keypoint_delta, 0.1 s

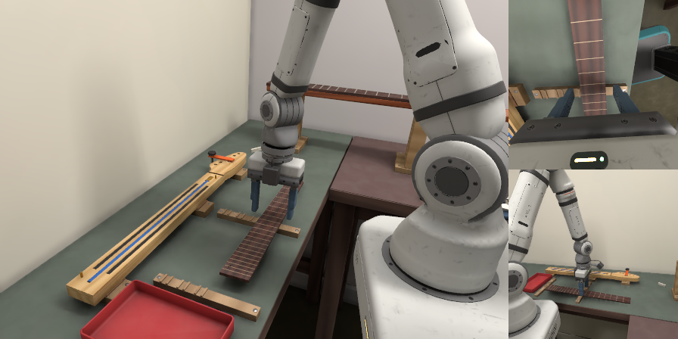R 55 419 678, -3 100 -5, 94 1 -34, 69. Camera 1283, 2 43 90, 100 -4 0

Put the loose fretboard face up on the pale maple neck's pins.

R504506510
